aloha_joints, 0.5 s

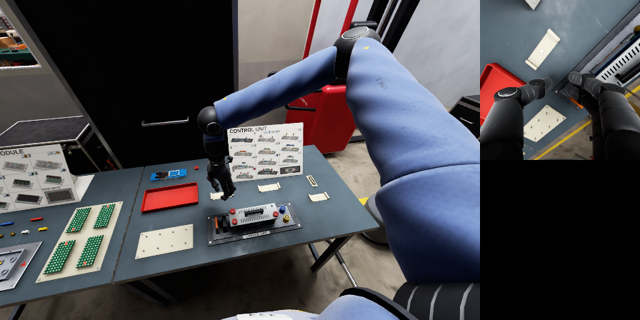R joints 103 23 -116 117 -67 2 -36, 627 -33 135, -1 0 -100, -79 -61 1, 27, tips 0 -25 176, 15 25 177, -15 24 178. Torso joints 809. Base. Head -12 43. Camera 138 -21 780, 71 -14 -68, -20 -98 0
[1.794, 0.394, -2.021, 2.037, -1.163, 0.031, -0.625, 0.18, 0.000, -0.025, 0.176, 0.015, 0.025, 0.177, -0.015, 0.024, 0.178, 0.809, 0.000, 0.000, 0.000, -0.202, 0.749]

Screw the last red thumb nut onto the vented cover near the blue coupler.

[1.755, 0.243, -2.032, 1.653, -1.145, 0.136, -0.850, 0.18, 0.000, -0.026, 0.176, 0.015, 0.025, 0.177, -0.015, 0.024, 0.178, 0.809, 0.000, 0.000, 0.000, -0.204, 0.750]
